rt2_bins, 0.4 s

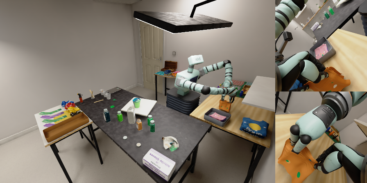R 539 90 910, 0 0 -100, 2 100 0, 0, tips 13 27 105, 17 40 105, 2 40 105. L 458 77 910, 0 0 -100, -22 98 0, 0, tips 13 -26 104, 18 -38 104, 4 -38 105. Base. Camera 908 -1463 1704, -74 53 -42, 61 79 -8

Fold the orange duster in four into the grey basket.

0 132 91 124 128 128 124 255 128 128 128 128 128 128 128 128 128 132 92 124 128 129 125 255 128 128 128 128 128 128 128 128 128 128 128 128
